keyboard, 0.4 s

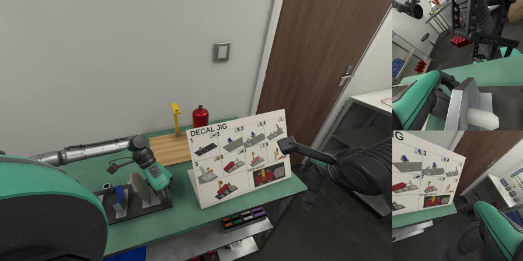R 265 347 225, 0 100 0, 50 0 87, 96, tips 15 -12 123, 21 106 124, 4 106 125, -13 107 122, -28 104 102. L -147 546 322, 0 100 -1, -75 0 66, 27, tips 15 -26 124, 24 -68 126, 6 -69 126, -10 -40 66, -21 -39 60. Base. Head 30 34. Camera 584, -1 60 80, 100 2 0

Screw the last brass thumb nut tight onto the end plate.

L> x20 thumb 1 -13 -3 index -1 7 -2 middle 0 5 -2
